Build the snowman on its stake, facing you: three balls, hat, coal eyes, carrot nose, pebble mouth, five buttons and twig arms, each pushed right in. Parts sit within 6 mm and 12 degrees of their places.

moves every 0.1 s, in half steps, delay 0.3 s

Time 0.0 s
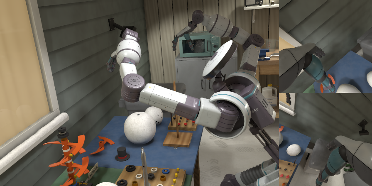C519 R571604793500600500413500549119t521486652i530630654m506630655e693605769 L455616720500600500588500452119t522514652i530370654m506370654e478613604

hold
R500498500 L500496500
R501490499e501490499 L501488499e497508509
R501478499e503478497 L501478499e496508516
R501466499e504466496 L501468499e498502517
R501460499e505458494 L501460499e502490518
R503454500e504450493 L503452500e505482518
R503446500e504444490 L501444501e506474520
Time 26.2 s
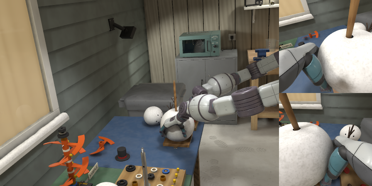C519 R547716702483587453410505544112t510490651i525629652m505616654e690647745 L532714662513594531596496472110t510507651i525372652m506382654e603622543

R501510496t510511503i504489503 L507506510499502501500t511488503i504514503
R501506496t509506502i503493502m500501500 L506504508t510491503i504512503m500499500
R501504499t508503501 L506502505i504510502
R503504500i502496501 L503502503t505495502i502506502
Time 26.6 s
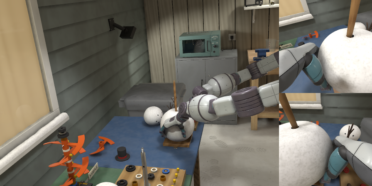C519 R547717703482587453410505543101t513497652i527622654m505614654e691647745 L531714661514594531596496471104t512504652i526375653m506384654e603622542

R503504506t506502501i501497501m500502500 L501502499t500499500i500501500m500501500
R506506511t504500501i501499501m500503500 L500502494t497502499i499498500m500499500
R506506517t503496500i501503500m500508500 L495502487t497503499i499497499
R508506518t501494500i500506500m500508500 L494502483t498503499m500498500
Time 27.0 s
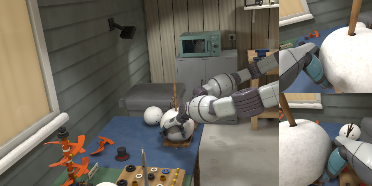C519 R548718704483587454410505543100t519497653i529619654m505615654e691647745 L531715660513594531596496471102t515502653i527377654m506383654e603623541

R505502513i500505500 L494500486t502504500i500497500m500495500
Lt505504501i502498501m500493500
Lt507503501i503501501
Lt506501501i503503501m500497500
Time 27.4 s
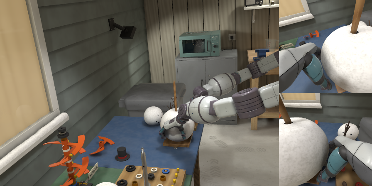C519 R549719707483587454410505543112t521492653i530625655m505624654e692645746 L530715658513594531596496471108t513505652i526374653m506381655e603623540

hold
R506502500499502499500 L499504501503504500500t502500500i501501500
R513504498497508500500 L494510503508510497500
R517504497497512503500e521502504 L489514503513512495500
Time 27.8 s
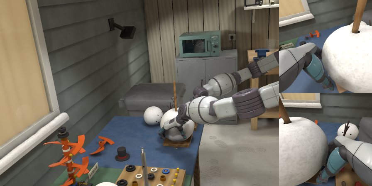C519 R549719707483587455410505543112t521492653i530625655m505624654e692645746 L530715658513594530596496471113t520509653i530375654m506376655e603623540

R513502495496514504500e521506501 L486514503515512495500
R510500495496514504500 L483512503515512495500
R510504495497514503500 L483512503515512495500
R510504495499512504500 L485514505515512495500
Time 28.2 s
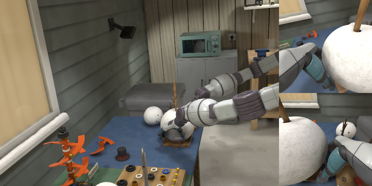C519 R552720707479586454413505549112t521492653i530624655m505624654e696646747 L529718658518592536593496463113t521508653i530376654m506376655e604627540

R510502495499512504500 L485514505515514495500
R507500496499512504500 L486512503513512495500
R507502496497508503500 L490510502510508495500
R504502498499504501500 L494504503507504498500
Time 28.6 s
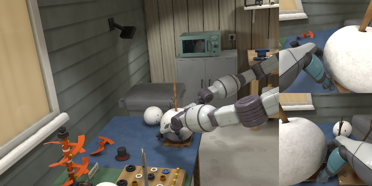C519 R553720706472585455418503557112t521492653i530624655m505624654e700650745 L526720660525587543589497455113t521508653i530376654m506376655e608636543

hold
L500502500
hold
hold
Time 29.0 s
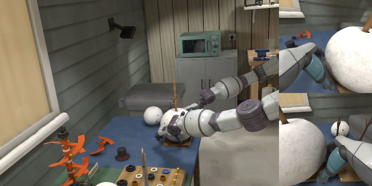C519 R554720706469584455420503560112t521492653i530624655m505624654e702652744 L525721660529584547587497451113t521508653i530376654m506376655e610641547

R498500496t500502500i500499500m500498500 L504502504t501498500i500504501m500502500
R496500493t500505500i500496500m500495500 L506504508t501495500i500506501m500505500
R494500492 L507504510t500495500
R494500492t500504500i500496500m500496500 L506502508t500499500i499500500m501500500
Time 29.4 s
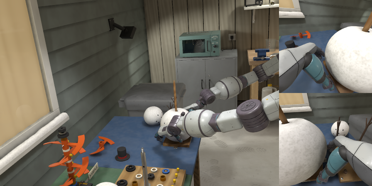C519 R554720705469584455420503560112t521492653i530624655m505624654e702652744 L525721660529584547587498451112t521508653i530376654m506376655e610641547

R493500490i500499500m500499500 L506500508t500494501i500503500m500502500
R493500487t500508501i500496501m500497500 L506500511t500499500i500500499
R493500487t500501500i500499500m500499500 L507500513t500497500i500501500m500501500
R494500489t500503500i500499500m500498500 L507500513t500492501i500504501m500503500
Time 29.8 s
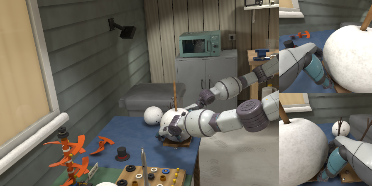C519 R553720704469584455420503560101t521497653i530619655m505619654e701654743 L526722662528584547587498451104t521504653i529380655m506379655e611641547

R493500490t500496499m500501500 L509500511t500501500i500501500m500501500
R491500489 L509498514t502502500i501501500
R491498486t503497500i500500499 L512498517
R492498485 L512496519t504502500e496490507
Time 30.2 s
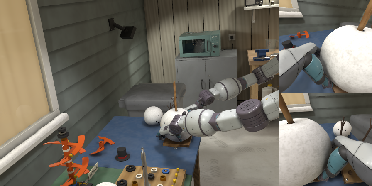C519 R551721701469584455420503560098t519500653i530618655m506617654e699656741 L527722664528584546587498451097t519499654i529382655m506382655e611641548

R494494486t506500501 L512492517t506501500
R494488489t508502501i502499500 L510488515t508499500i503503501
R495484490501502501500t509503501 L510484515i504504501
R495480490t511504502i503499501 L510480515t510498501
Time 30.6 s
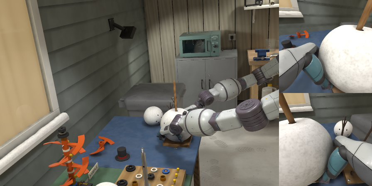C519 R551721700469584455420503560104t516495652i528619654m505618654e699657741 L528722665528584547587497452103t516504653i527379654m506382655e610640548

Rt512505502 Lt511497501i505505501
Rt513506502i503498501 Lt512497502i505506501
Rt514507502 L512490514t513496502i506507501
Rt515508502i503496501 Lt514496502
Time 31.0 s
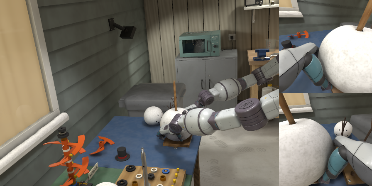C519 R550719700468583455420502560106t516493652i529620654m505618654e699656741 L528721665529584547587497452104t516505652i528379654m506382655e609639547

Rt515508502i503496501 Lt514495502i505508502
R493490490501496499500t516509502i503495501 L515490514500496503500t514494502
R487490493501488499500 L520490514499488501500t514494501i505509502
R481490493501484499500t515509502 L523488511499482501500t514493501i505510502
